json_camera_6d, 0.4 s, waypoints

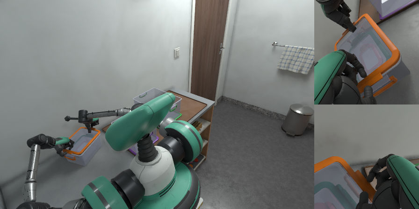R -447 171 1172, -1 83 56, -6 -56 82, 12, tips 18 28 107, 17 64 108, 6 45 62, -10 43 56, -22 42 51. L -525 282 1007, 0 82 57, -36 54 -77, 9, tips 18 -31 106, 18 -64 108, 6 -45 63, -10 -43 56, -22 -42 51. Base. Camera 866, -6 -84 -54
{"right": {"position": [-0.447, 0.171, 1.172], "rotation": [-0.998, 0.026, -0.055, -0.060, -0.564, 0.824], "gripper": 0.012, "thumb": [0.018, 0.028, 0.107], "index": [0.017, 0.064, 0.108], "middle": [0.006, 0.045, 0.062], "ring": [-0.010, 0.043, 0.056], "little": [-0.022, 0.042, 0.051]}, "left": {"position": [-0.525, 0.282, 1.007], "rotation": [0.934, 0.206, -0.292, -0.357, 0.535, -0.766], "gripper": 0.009, "thumb": [0.018, -0.031, 0.106], "index": [0.018, -0.064, 0.108], "middle": [0.006, -0.045, 0.063], "ring": [-0.010, -0.043, 0.056], "little": [-0.022, -0.042, 0.051]}, "base": [0.000, 0.000, 0.000]}

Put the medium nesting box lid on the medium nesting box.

{"right": {"position": [-0.445, 0.175, 1.178], "rotation": [-0.998, 0.031, -0.056, -0.064, -0.564, 0.823], "gripper": 0.000, "thumb": [0.015, 0.033, 0.103], "index": [0.019, 0.056, 0.105], "middle": [0.006, 0.045, 0.062], "ring": [-0.010, 0.043, 0.056], "little": [-0.021, 0.042, 0.051]}, "left": {"position": [-0.525, 0.289, 1.010], "rotation": [0.935, 0.203, -0.291, -0.355, 0.533, -0.768], "gripper": 0.000, "thumb": [0.017, -0.035, 0.104], "index": [0.020, -0.056, 0.103], "middle": [0.006, -0.045, 0.063], "ring": [-0.010, -0.043, 0.056], "little": [-0.021, -0.041, 0.051]}, "base": [0.000, 0.000, 0.000]}
